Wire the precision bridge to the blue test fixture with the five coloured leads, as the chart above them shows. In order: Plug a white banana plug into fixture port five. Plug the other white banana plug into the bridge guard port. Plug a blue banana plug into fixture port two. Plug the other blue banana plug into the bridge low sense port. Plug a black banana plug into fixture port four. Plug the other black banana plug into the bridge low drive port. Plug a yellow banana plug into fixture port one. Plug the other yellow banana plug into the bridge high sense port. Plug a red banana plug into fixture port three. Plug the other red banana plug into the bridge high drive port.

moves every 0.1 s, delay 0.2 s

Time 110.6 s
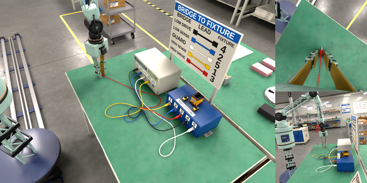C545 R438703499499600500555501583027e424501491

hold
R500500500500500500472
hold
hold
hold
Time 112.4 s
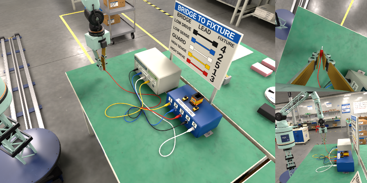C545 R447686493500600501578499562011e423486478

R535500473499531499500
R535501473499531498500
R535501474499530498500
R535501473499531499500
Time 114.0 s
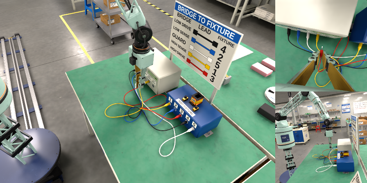C545 R508689453498600501551502414011e445508441

R507507505
R503502503
R501500502
hold
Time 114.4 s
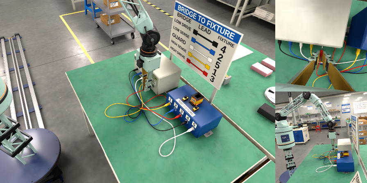C545 R513693455500600499550500414011e447512443

hold
hold
R503500502
R506500504
R507500504500501500500
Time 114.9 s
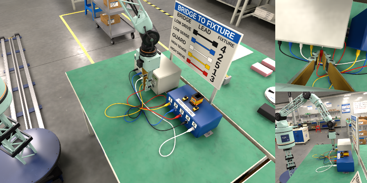C545 R514693456500600500551500414011e447512443

R507500504
R508500504
R509500505
R510500505
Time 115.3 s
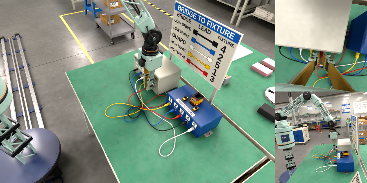C545 R517693457500600500550500413011e447515444

R510500506
R509500505
R508500505
R506500503
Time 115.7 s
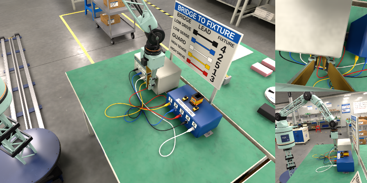C545 R519693459499600499550500413011e448517445

hold
R503500501
R501500500
R500500500
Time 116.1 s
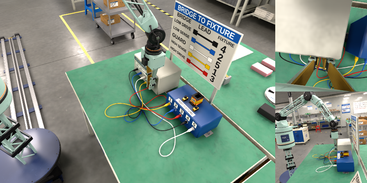C545 R520693459499600499550500413011e448517445

R499500499
hold
R498500500
hold
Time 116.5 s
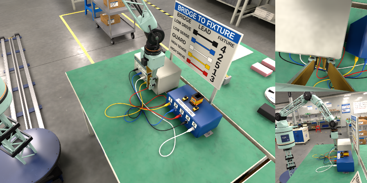C545 R520693459500600500550500413011e448516445

hold
R498500499500500501516
hold
hold
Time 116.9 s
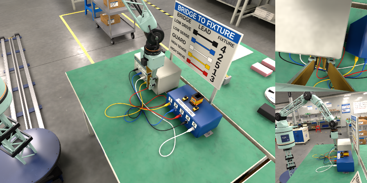C545 R520693459500600500550500413011e448516445

hold
hold
R500500500
hold
hold
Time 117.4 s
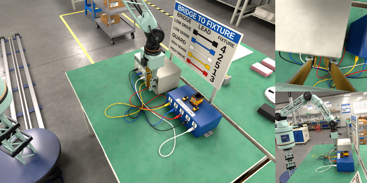C545 R519693459500600500550500413027e448516445

R499491500
R497480499
R489467497
R480460496
R469458495
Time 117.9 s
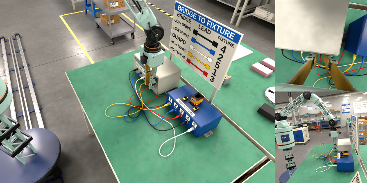C545 R517686458500600500550500413027e445509444

R462459494
R457463494
R456465494
R457468495
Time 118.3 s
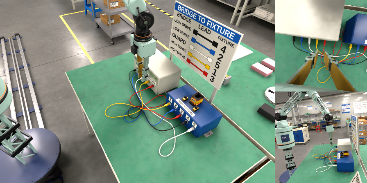C545 R503669456502600500550499413027e435488443

R461471495
R471479496
R481487498500499503500
R492495499
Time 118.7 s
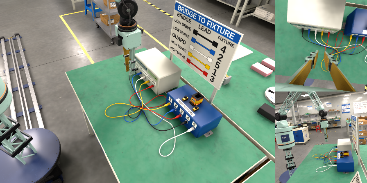C545 R487657453502600500550499413027e425472441

hold
R500500500
hold
hold
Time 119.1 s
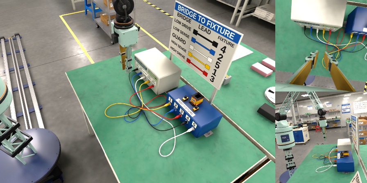C545 R485656453500600500550500414027e424470441

hold
hold
hold
hold
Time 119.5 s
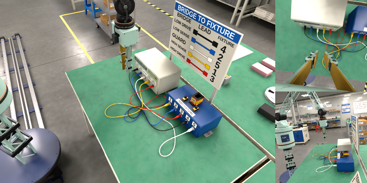C545 R485656453500600500550500414027e424471441

hold
hold
hold
hold
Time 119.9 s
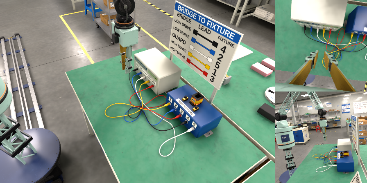C545 R485656453500600500550500414027e424471441

hold
hold
hold
hold
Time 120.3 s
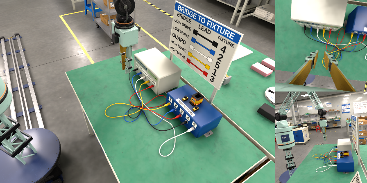C545 R485656453500600500550500414027e424471441

done
